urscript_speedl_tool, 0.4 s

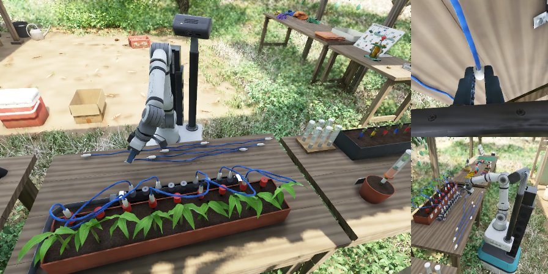R -271 653 618, -47 87 -18, -9 -25 -96, 12. Base. Camera 726, 4 64 77, 100 -6 0

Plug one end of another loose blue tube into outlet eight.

speedl(in_tool([0.030, 0.041, -0.032, 0.00, 0.41, 0.59]), a=5)
rq_move(254)
set_base([0.000, 0.000, 0.000])
